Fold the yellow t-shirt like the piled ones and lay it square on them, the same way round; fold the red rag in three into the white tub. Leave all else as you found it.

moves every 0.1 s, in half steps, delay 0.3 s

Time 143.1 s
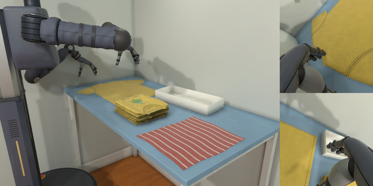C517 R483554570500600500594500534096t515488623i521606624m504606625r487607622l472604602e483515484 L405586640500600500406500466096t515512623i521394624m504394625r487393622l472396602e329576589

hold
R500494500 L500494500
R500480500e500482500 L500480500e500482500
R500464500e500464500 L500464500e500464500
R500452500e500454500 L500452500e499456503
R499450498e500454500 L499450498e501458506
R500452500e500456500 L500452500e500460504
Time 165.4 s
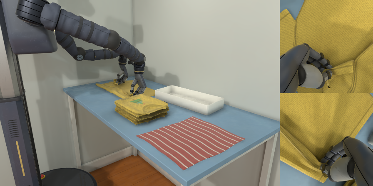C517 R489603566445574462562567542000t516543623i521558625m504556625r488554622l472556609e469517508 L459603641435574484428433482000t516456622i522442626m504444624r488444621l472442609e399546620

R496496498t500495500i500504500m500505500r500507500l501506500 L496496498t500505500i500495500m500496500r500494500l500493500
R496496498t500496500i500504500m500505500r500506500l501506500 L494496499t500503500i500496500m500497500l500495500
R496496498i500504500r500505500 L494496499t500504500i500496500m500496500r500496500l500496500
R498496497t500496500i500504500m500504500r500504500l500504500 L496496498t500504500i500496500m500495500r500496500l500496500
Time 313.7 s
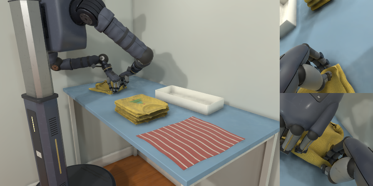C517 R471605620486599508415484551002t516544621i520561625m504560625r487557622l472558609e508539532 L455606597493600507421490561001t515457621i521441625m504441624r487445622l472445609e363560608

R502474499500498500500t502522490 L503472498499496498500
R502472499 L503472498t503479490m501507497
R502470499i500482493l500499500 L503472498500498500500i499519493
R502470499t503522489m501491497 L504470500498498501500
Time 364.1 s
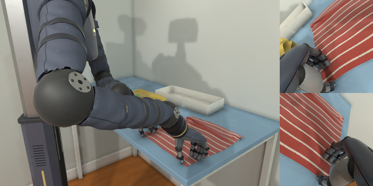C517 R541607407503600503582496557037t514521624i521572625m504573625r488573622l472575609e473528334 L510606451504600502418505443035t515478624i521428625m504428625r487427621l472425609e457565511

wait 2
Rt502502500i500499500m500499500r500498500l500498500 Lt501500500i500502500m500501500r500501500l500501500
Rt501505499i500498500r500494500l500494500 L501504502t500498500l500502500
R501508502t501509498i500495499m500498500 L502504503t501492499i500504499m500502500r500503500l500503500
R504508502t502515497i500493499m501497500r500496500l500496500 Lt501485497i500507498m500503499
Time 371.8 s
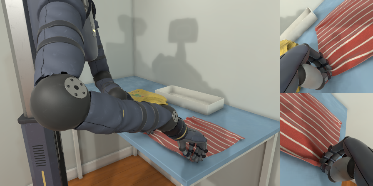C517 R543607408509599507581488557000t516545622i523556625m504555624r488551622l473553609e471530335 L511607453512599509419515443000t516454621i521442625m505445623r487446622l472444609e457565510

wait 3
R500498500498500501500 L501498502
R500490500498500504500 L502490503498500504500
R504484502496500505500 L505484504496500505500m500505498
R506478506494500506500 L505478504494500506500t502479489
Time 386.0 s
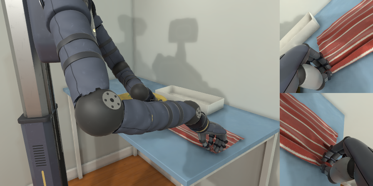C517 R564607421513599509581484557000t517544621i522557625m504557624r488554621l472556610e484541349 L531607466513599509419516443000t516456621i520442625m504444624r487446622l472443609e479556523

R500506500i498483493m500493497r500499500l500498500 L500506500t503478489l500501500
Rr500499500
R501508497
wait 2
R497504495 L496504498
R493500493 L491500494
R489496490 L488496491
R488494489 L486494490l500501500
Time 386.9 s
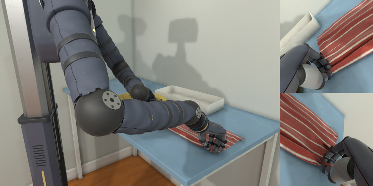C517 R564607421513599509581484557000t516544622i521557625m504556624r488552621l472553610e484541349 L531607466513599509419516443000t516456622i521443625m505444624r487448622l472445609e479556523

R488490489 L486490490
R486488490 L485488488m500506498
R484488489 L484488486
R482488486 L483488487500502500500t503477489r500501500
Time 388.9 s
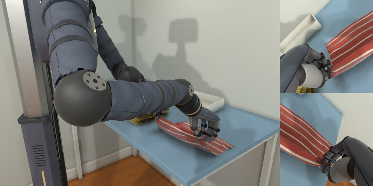C517 R554591414505600503582494557000t516544622i521557625m504556624r488552621l472553610e481530338 L521591458505600503418506443000t518455623i523442626m505447624r487450622l472448609e478557520

R527494521491500512500 L529492520491500512500e514488519
R529496520490500511500 L529496520491500512500
R529498520492500510500 L527500521493500511500
R527500521493500511500 L526502519492500510500
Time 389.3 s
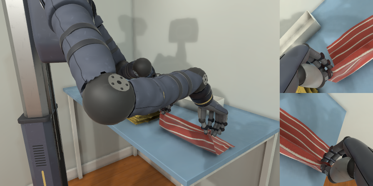C517 R560588418495600497582506557000t516544622i521557625m504556624r488552621l472553610e491532345 L528588463496600497418495443000t518455623i523443626m504447624r487450622l472448609e481555524

R526502519491500512500 L526504519490500511500
R525504517490500511500 L525504517493498511500
R522506517492500510500 L525506517493500511500
R522508517492500510500 L522506517492500510500
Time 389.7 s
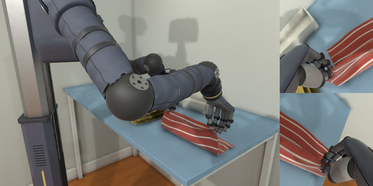C517 R566588422487599491581516556000t516544622i521557625m504556624r488552621l472553610e499534353 L534588467487599491419484444000t518455623i523443626m504447624r487450622l472448609e483553527

R523508514492500510500 L521508515492500510500
R521508515494500509500 L521506515492500510500
R520506513494502509500 L518506514494500509500
R518506514494500509500 L518508514494500509500
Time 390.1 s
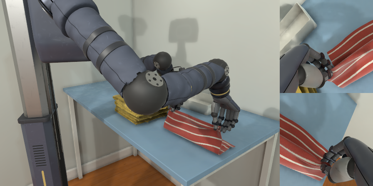C517 R571589426478596485579527555000t516544622i521557625m504556624r488552621l472553610e507535362 L539589470478596485421474445000t518455623i523443626m504447624r487450622l472448609e484552529

R517506513495500508500 L516508511495500508500e514488510
R515506512495500508500 L516506511495500508500e516484514
R514506510494500506500 L514506510495500508500e515486512
R511506510496500505500 L512504509496500505500e512488511
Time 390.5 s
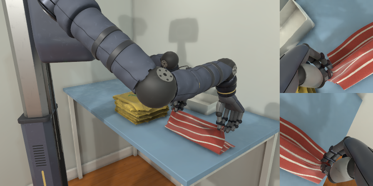C517 R575591428471594480577535553000t516544622i521557625m504556624r488552621l472553610e513534370 L543591473471594480423465447000t518455623i523443626m504447624r487450622l472448609e485551530

R508502505 L506504506e507492507
L502500503498500501500
hold
hold
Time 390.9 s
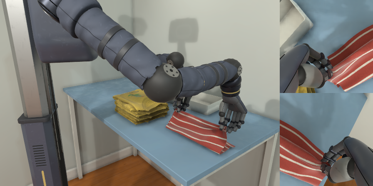C517 R578592431466591477575541552000t516544622i521557625m504556624r488552621l472553610e517534376 L546592475466591477425459448000t518455623i523443626m504447624r487450622l472448609e488548533

hold
L500500500
R500500500498500501500 L502502499
R504502502498500504500 L504502500499500503500
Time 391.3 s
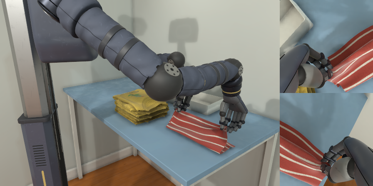C517 R578592431466591477575541552000t516544622i521557625m504556624r488552621l472553610e517533376 L546592476466591476425459448000t518455623i523443626m504447624r487450622l472448609e489547533

R512506504496500505500 L511504503496500505500
R519510507494500509500 L518510506494500509500
R524514509491500512500 L521516508491500512500
R525520510488500515500 L523518507490500514500
R524524509488500515500 L524522509489498516500
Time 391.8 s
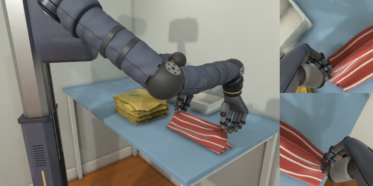C517 R579593431464590475574544551000t516544622i521557625m504556624r488552621l472553610e518533379 L547593476464590475426457449000t518455623i523443626m504447624r487450622l472448609e489547533

R521524508489500516500 L521526508489498516500
R520524506490500514500 L518526506488500515500
R515522505490500511500 L514524503490500514500
R508516502493500507500 L509520504492500510500
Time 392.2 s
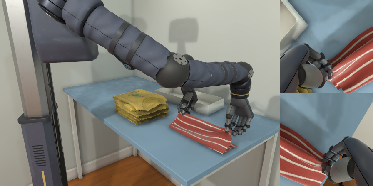C517 R584597432455583468569555547000t516544622i521557625m504556624r488552621l472553610e525529393 L552597477455584469432445452000t518455623i523443626m504447624r487450622l472448609e492545530

R502508499496500505500e506454586 L504514502496500505500
R498504497e502462567 L501508502498500504500
Rr500499500e498480532
R501500497
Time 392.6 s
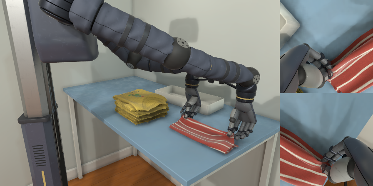C517 R587601434447577463563564544000t516544622i521557625m504556624r488552621l472553610e529520414 L555602478446576463438435457000t518455623i523443626m504447624r487450622l472448609e495543527

hold
hold
hold
R501498502t502519491i499485494m500495498r500501500l500501500e499522465 L497498499t501479490i497516494m500504498r500499500l500499500
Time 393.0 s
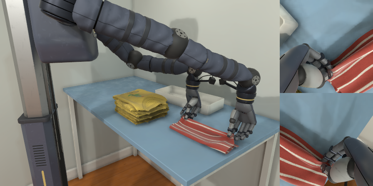C517 R587602433446576463562565543000t516544622i521557625m504556624r488551621l472553610e529515423 L555603478445574462439433458000t518455623i523443626m504447624r487450622l472448609e496543526

R497496499t501506497i500493497m500499499r500505500l500505500e497540431 L496496498t499492496i497508496m500500499r500495500l500495500
R491498494t499492502i500502500m500505501r500510500l501506500 L497496495t498508501i498498499m500493501r500493500l500489500
R493496493500500500500t499489503i500504500r500508500l499508500 L497496495t498510501m500494501r500492500l500492500
R495494496t499484503i500509500m500509501r500509500l501506499 L496496498t499517502i499492500m500489501r500492500l500491500
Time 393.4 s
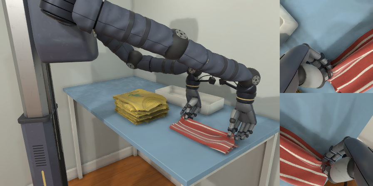C517 R587601434447576463563565543000t516544622i521557625m504556624r488551621l472553610e529517420 L555603478445574462439433457000t517455623i523443626m504447624r487450622l472448609e495543526

R494496499t500491501i500505500m500504500r500504500l500506500 L496496500t499510502i500495501m500495501r500494500l500496500
R496496498t500493500i500506500m500506500r500507500l500508500 L496496500t500509500i500493500m500493500r500491500l500492500
R496496498t500497500i500503500m500503500r500504500l499506500 L496496498t500503500i500497500m500497500r500494500l500495500
R495496496t500495500i500505500m500506500r500506500l500507500 L497496495t500505500i500494500m500495500r500493500l500493500
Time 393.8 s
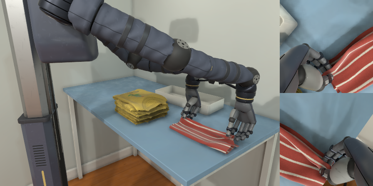C517 R586601432447576463562565543013t515534624i521561625m504561625r488561621l472562609e529522410 L554602477445574462439433457011t515465624i521440625m504439625r487441621l472438609e495543526

R496496498m500503500l500504500 L495496496t500503500i500497500l500497500
R496496498t500495500i500505500m500505500r500505500l500505500 L496496498t500505500i500494500m500495500r500495500l500495500
R496496498t500496500 L497496499t500504500i500496500
R499498498501500497500 L497496499502500499500
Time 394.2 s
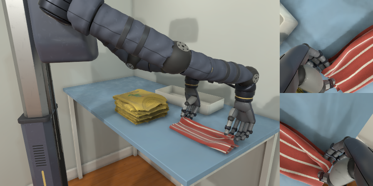C517 R585600432447576463562565543026t515527624i521567625m504567625r488568621l472570609e528524406 L553601476445574462439433457026t515473624i521433625m504433625r487433621l472430609e495544526

R500498500502498496500t500498500i500502500m500502500r500502500l500502500 L500498500504500495500t500502500m500498500r500498500l500498500
R500500500505498492500 L500500500506500491500i500499500
R503500501508500490500t500498500i500502500m500502500r500502500l500502500 L501500502507500489500t500502500i500498500m500498500r500498500l500498500
R501500502510500486500 L501498502509500485500
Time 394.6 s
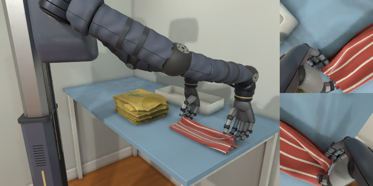C517 R584599432447576463563565543035t515522624i521572625m504572625r488572621l472574609e528525404 L552600476446575462439434457036t515478624i521428625m504428625r487428621l472426609e494544527

R504498502513500483500t500498500i500502500m500502500r500502500l500502500 L504498502513500483500t500502500i500498500m500498500r500498500l501498500
R504498502513500480500 L504498502515500479500
R504496502515500479500t500498500i500502500m500502500r500502500l500502500 L503496501517500478500t500503500i500498500m500498500r500498500l500498500
R502496503517500478500 L504494502516500476500
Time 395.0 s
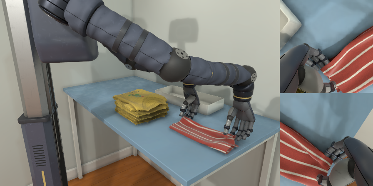C517 R585599432454582466567557547039t515520624i521574625m504574625r488574621l472576609e526528397 L553600477452581467433442454039t515480624i521426625m504426625r487426622l472424610e493545528

R504494502518500477500t500497500i500502500m500502500r500502500l500502500 L504494502516500476500t500503500i500498500m500498500r500498500l500498500
R504494502518500477500 L502492503517500478500e496500509
R504492502517500478500t501497500i500502500m500502500r500502500l500502500 L504490502517500478500t501502500i500498500m500498500r500498500l500498500e498498508
R505490504513500480500 L505488504517500478500
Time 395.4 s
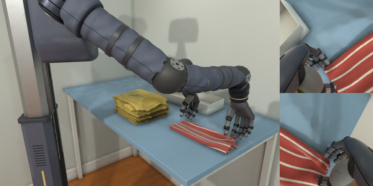C517 R586599433468592476575540553043t514518624i521576625m504576625r488576621l472578609e521533386 L555600477467591477425460448044t514482624i521424625m504424625r487424622l472422610e491546530

R505490504513500483500i500502500m500502500r500502500l500502500 L505488504513500480500i500498500m500498500r500498500l500498500
R502492503512500485500t500499500 L504488502511500484500t500501500m500499500
R502492503510500486500 L502490503509500488500
R503494501506500491500 L501492502506500491500
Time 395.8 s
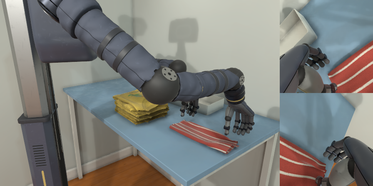C517 R588597434484598487580520556048t515515624i521578625m504578625r488578621l472580609e515536377 L556598479483598489420480444048t515485624i521422625m504422625r487422621l472420610e490546531

R500498500504500495500 L501498502504500495500
hold
R500500500
L500498500
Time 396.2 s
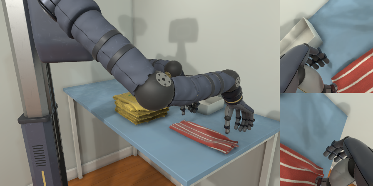C517 R589596435493600495581508557050t515515624i521579625m504579625r488580621l472582609e512538373 L557596479493600495418492443050t515485624i521421625m504421626r487420621l472418610e490547532

hold
hold
hold
R500498500500498500500i500499500m500499500r500499500 Li500501500m500501500r500501500l500501500
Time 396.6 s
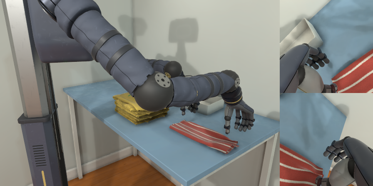C517 R589596435494600496581507557050t515515624i521579625m504579625r488580621l472582609e511538372 L557596479494600496418493443050t515485624i521421625m504421626r487420621l472418610e490547532

Rt500501500i500500501m501500500l501499500 L500498500502502499500t500499500
R499498498500494500500i500499500m500499500 L497496499502506499500
R499496498500492500500l500499500 L497496499499508498500
R499494498502488499500t500505500i500497500m500498500 L497496499499510498500i500501500
R499492498502486499500t500501500i500499500m501500500r500499500l500499500 L497494499500514500500t500499500r500501500l500501500
R498492497500482500500m500499500 L497492499500518500500m500501500
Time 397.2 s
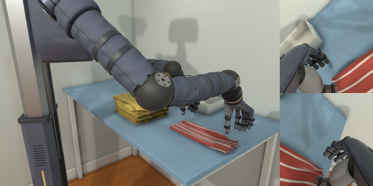C517 R589595435494600495580507559049t515515624i521579626m504579625r488579621l473581609e511538372 L557595479495600497417494444048t515485624i521422625m504422626r487421621l472419610e490546532

R498492497501480502500 L497490499499520498500
R498490497503478501500 L496490498501522497500i500501500
R497488495502474499500r500499500l500499500 L496490498501522497500r500501500l500501500
R496488493502472499500m500499500 L493490497499524498500t500495500i500503500m500502500e499488529
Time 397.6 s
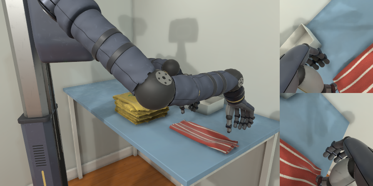C517 R589594434495600495573506568046t515517624i521577625m504578625r488578621l472580609e512536371 L557594479495600497412494453047t515484624i521422625m504422625r487422622l472420610e489546535

R496488493503472501500r500499500 L493488497499528498500t500499500i500501500m500501500
R497488495503470501500t500505500i500497500m500499500 L493488497498530497500
R497488495503468501500t499500500i500500501r500499500l500499500 L493488497498530497500t500501500r500501500l500501500
R496488493503466501500t500504500i500498500m500498500 L491488496501532497500
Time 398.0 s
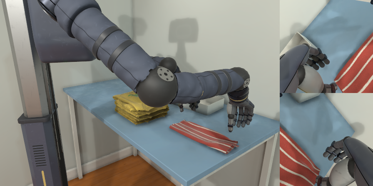C517 R588592433496600496559505580046t515516624i521577625m504577625r488578621l472579609e513534370 L556592479496600498405496469045t515483624i521424625m504423625r487423622l472421610e489544540

R495488492502466499500t500501500m500499500r500499500 L490488495501534497500t500499500i500501500m500501500
R495488492502464499500t500499500i500499499 L490490495498534497500
R495490492503464501500t500499500r500499500 L490490495498534497500r500501500l500501500
R495492492503464501500 L490490495501534497500e501480528
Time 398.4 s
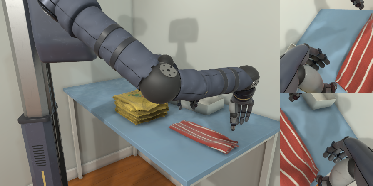C517 R588589432497600497538504592043t515518624i521576626m504576625r488577621l472578609e515532370 L554589478498600498400498492044t515482624i521424625m504424625r487423622l472422610e488542547

R495492492503464501500l500499500 L490492495501534497500t500499500e502478527
R495492492503464501500 L488492491499532498500m500501500e501480525
R495492489503466501500i500501500r500499500l500499500 L489492493498532497500r500501500l500501500
R494492490502466499500t500505500i500499501m500499500 L486494492498532497500i500501500
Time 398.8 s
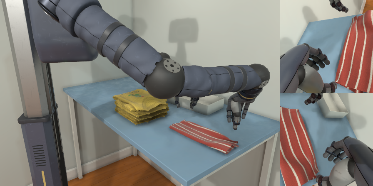C517 R586587430498600498512502599042t515518624i521575625m504575625r488576621l472578609e518530372 L552587477500600498402500518042t515482624i521425625m504425625r487424622l472422610e487538553

R492494491502466499500t500501500l500499500 L487494494499532498500
R494496490503468501500t500504500i500498500 L489494493501530497500
R496496490501472502500t500499500m500499500r500499500l500499500 L489496493501528497500t500499500r500501500
R496496493500474500500 L489496493499526498500t500495500i500502500m500502500
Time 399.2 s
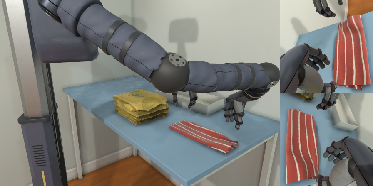C517 R585585428499600500485500599041t515519624i521576625m504575625r488575621l472577609e521527376 L549585475502600497409503542041t515481624i521425625m504426625r487425622l472423610e487534558

R495498492502474499500t500499500m500499500l500499500 L489498493499524498500t500499500i500501500m500501500l500501500
R495498492502476499500 L490498495499522498500
R494498494500478500500r500499500 L490498495499520498500t499501500r500501500
R496498493500482500500t500505499i500498500m500499500 L491500494499518498500
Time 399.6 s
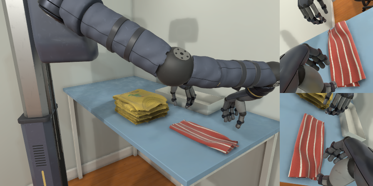C517 R584584426499600501464498593038t515521624i521574625m504574625r488574621l472576609e524525380 L547584473503600497421504561039t515480625i521426625m504426625r487426622l472423610e488531561

R497498495501484502500t500501500i500501500m501500500l500499500 L492498495499516498500t500499500m500501500l500501500
R497500495501488502500t500504500i500498500m500499500 L494498499500512500500i500501500
R498498497500490500500t500498500i500499500 L495500496500508500500
R498500497500494500500i500499500 L496500498500506500500
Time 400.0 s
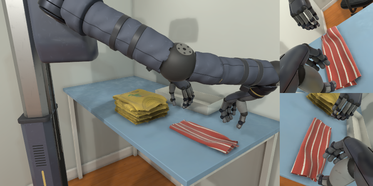C517 R583584425499600502449497586037t515521624i521573625m504573625r488573621l472576609e526523383 L545584472504600496431506572038t515479625i521427625m504427625r487427622l472424610e489528562

R499500498500496500500t500498500 L497500499500504500500
hold
hold
L500498500
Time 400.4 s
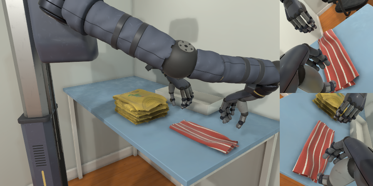C517 R583584424498600503442497582035t515522624i521572625m504572625r488573621l472575609e528521385 L544584471504600496437506577036t515479625i521428625m504428625r487427622l472425610e490527563

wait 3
R497500499 L499500498
R496500498 L498500497 B501500502
R497500495 L497500495500502500500 B501500504
R496500493 L497500495 B502500506
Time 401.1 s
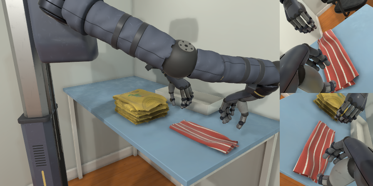C517 R583584424498600503442497581036t515521624i521572625m504572625r488573621l472575609e528521386 L544584471504600496437506577036t515479625i521428625m504428625r487427622l472425610e490527563

R493500493500502500500 L497500495 B502500507
R493498488 L495500492500502500500 B503500509
R490498485500502500500e489500471 L493500488 B504500511
R487500480500504500500 L493500485500504500500 B504500513
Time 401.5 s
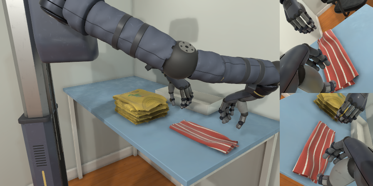C517 R582584424498600503441497581036t515521624i521572625m504572625r488573621l472575609e528522385 L544584472504600496437506577036t515479625i521428625m504428625r487427622l472425610e489527563

R486502478500504500500 L494500483500504500500 B505500514
R483500473500506500500 L492500479500504500500 B505500516
R483500468500506500500 L491500478500506500500 B506500517
R481500465501506502500 L491500475500506500500e513498487 B506500518
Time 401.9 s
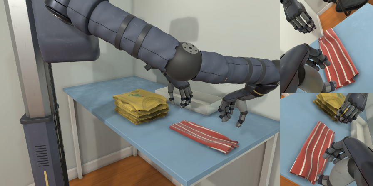C517 R583584426498600502440497580036t515521624i521572625m504572625r488573621l472575609e530523382 L543584473504600496436506576036t515479625i521428625m504428625r487427622l472425610e488527564

R480500463501506502500 L491500470500506500500 B507500520
R480500461500506500500 L491500470500508500500 B507500521
R479500459500508500500 L490500469500508500500 B507500522
R477500455500508500500 L491498466500508500500 B507500522
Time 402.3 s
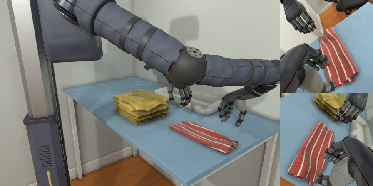C517 R583584428498600503439497579036t515521624i521572625m504572625r488573621l472575609e532525379 L543584474504600496435506576036t515479625i521428625m504428625r487427622l472425610e487528565

R475500452500508500500 L488500462500508500500 B508500523
R476500449500508500500 L488500462500508500500 B508500523
R476500449500510500500 L488500462500510500500 B508500524
R474500448501510502500 L488500462500510500500 B508500524
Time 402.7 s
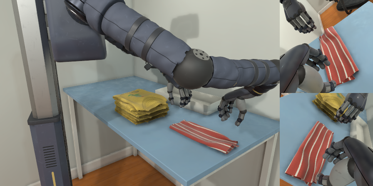C517 R583584429498600502439497579036t515521624i521572625m504572625r488573621l472575609e534526375 L543584475504600496434506575036t515479625i521428625m504428625r487427622l472425610e486529565

R474500448501508502500 L489498460500508500500 B508500524
R474500448500508500500 L490500461500508500500 B508500524
R474500448500510500500 L489500460500510500500 B508500525
R474500448500510500500 L489500460500510500500 B508500524
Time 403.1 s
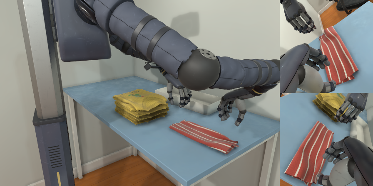C517 R583584429498600503438497579036t515521624i521572625m504572625r488573621l472575609e537525371 L543584475504600496434506575036t515479625i521428625m504428625r487427622l472425610e485530565

R474500448500510500500e472472447 L490500461500510500500 B508500523
R474500448500510500500 L490500461500510500500 B508500522
R476500449501508502500 L491498463499508498500 B508500522
R477500451501508502500 L491498463499508498500 B507500521
